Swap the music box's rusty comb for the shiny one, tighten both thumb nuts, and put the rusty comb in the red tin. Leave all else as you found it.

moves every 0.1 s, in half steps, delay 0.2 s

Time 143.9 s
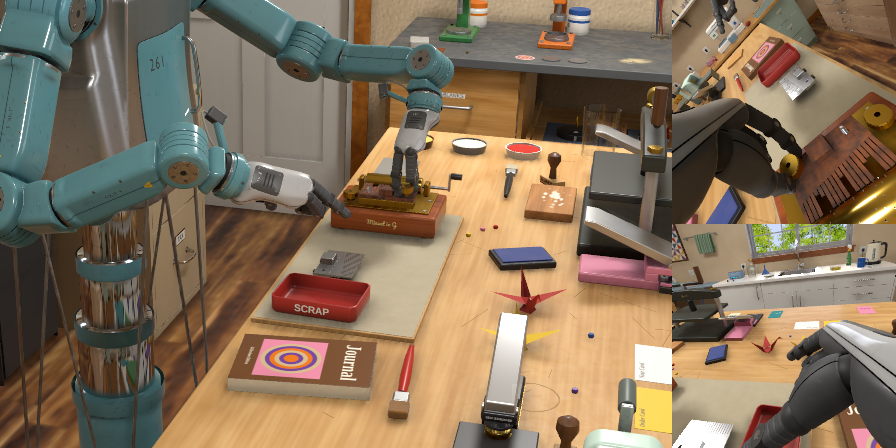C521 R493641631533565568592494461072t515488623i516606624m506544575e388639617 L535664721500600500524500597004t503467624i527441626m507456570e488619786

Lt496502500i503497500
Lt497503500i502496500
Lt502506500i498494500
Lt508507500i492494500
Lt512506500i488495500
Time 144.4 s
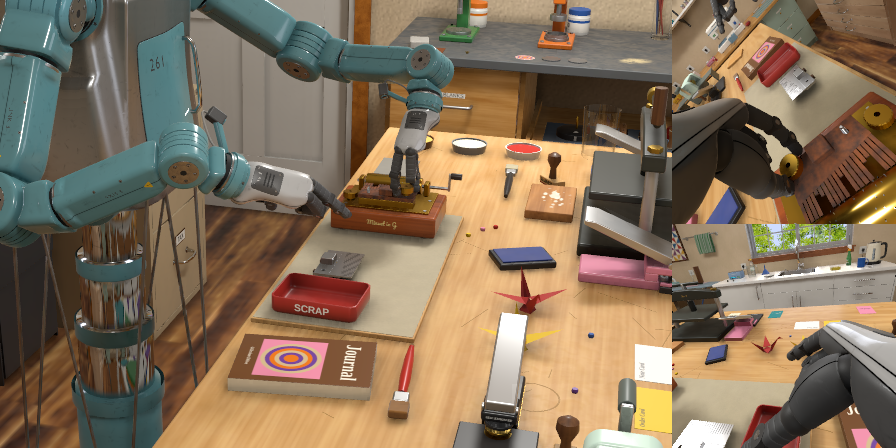C521 R493641631533565568592494461072t515488623i516606624m506544575e388639617 L535664721500600500524500597008t500469624i529438626m507456570e488619786

Lt499500500i501500500
Lt501500500i499499500m500500501
Lt506501500i495498500m500501504
hold
Lt506502500i495498500
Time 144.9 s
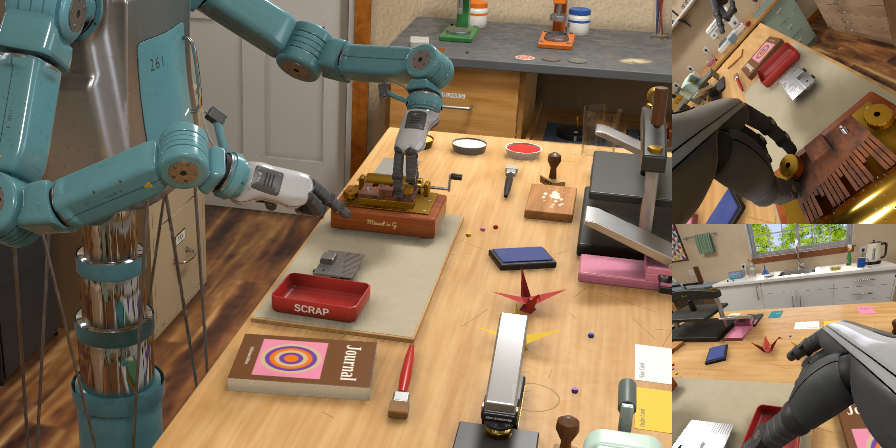C521 R493641631533565568592494461072t515488623i516606624m506544575e388639617 L535664721500600500524500597015t507474625i523432626m507456571e488618786

L500498500
L500496500
L500496500
L500496500
hold
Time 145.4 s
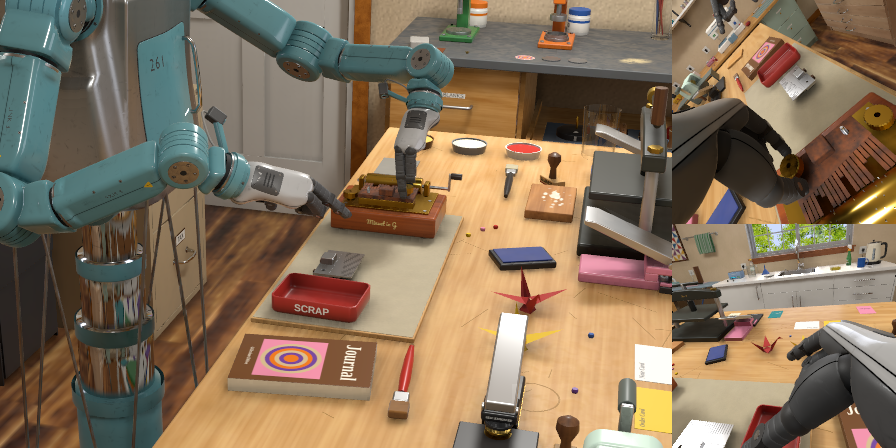C521 R493641631533565568592494461072t515488623i516606624m506544575e388639617 L535664721500600500524500597018t515476625i516430626m507457574e488618786

hold
Lt500494500i499505500
Lt500493500i499506500
Li500507500
Lt500499500
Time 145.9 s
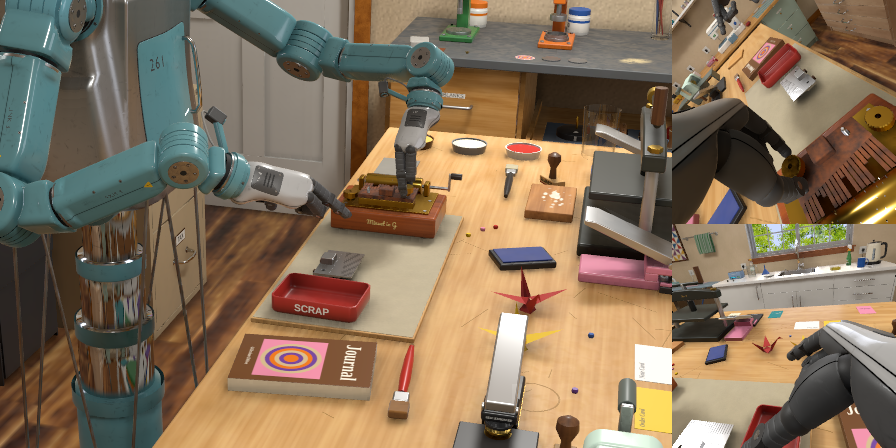C521 R493641631533565568592494461072t515488623i516606624m506544575e388639617 L535663721500600500524500597012t515472625i515433626m507457574e488618786

Lt500496498i501506498m500500499
Lt500491497i501509497m500500497
Lt501487496i502511496
Lt501488497m500500497
Lm500500497
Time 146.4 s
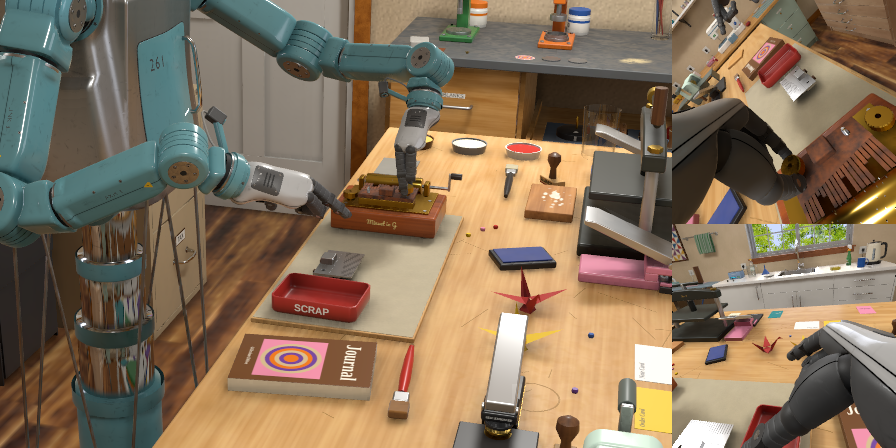C521 R494641631533565568592494461072t515488623i516606624m506544575e388639617 L535663721500600500524500597010t515471624i515436625m507457572e488618786

L500496500m500500497
L500492500m500500497
L500490500
L500490500m500500497
L500490500
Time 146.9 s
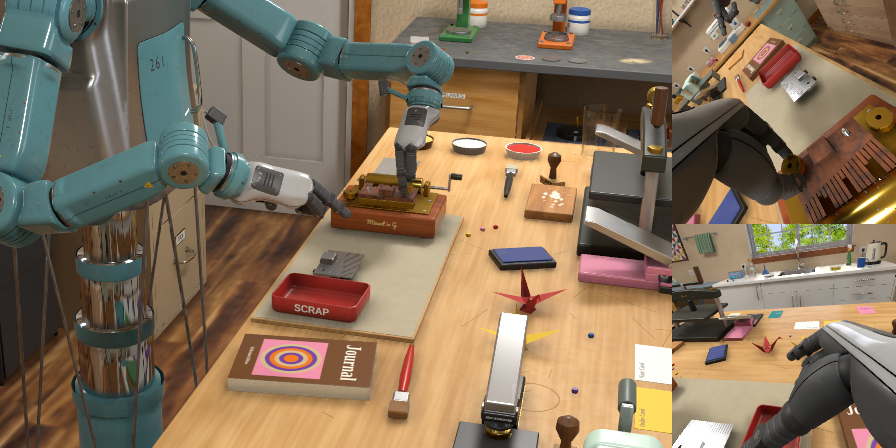C521 R493641631533565568592494461072t515488623i516606624m506544575e388639617 L535662721500600500524500597010t515471624i516436625m507457568e488618786

L500492500m500500497
hold
hold
L514496499m500499498
L529494499
